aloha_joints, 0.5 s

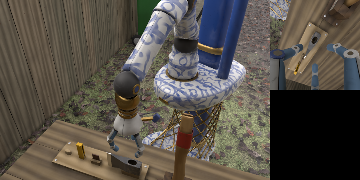R joints -31 40 -17 93 14 50 -19, 537 163 856, -1 -1 -100, 88 47 -1, 69, tips 0 -43 146, 37 21 146, -37 22 147. Torso joints 493. Base. Camera 854 565 1441, -54 -62 -57, -75 66 -1
[-0.538, 0.696, -0.293, 1.615, 0.239, 0.875, -0.336, 0.49, 0.000, -0.043, 0.146, 0.037, 0.021, 0.146, -0.037, 0.022, 0.147, 0.493, 0.000, 0.000, 0.000]

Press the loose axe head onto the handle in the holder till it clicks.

[-0.511, 0.794, -0.257, 1.635, 0.264, 0.749, -0.357, 0.49, 0.000, -0.043, 0.146, 0.037, 0.022, 0.146, -0.037, 0.022, 0.147, 0.493, 0.000, 0.000, 0.000]
